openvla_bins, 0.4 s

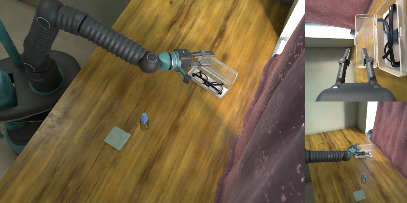R 207 -160 1252, 94 -10 33, -19 65 73, 30. Camera 1098, 1 -49 -87

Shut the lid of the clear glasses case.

129 127 129 113 116 135 80
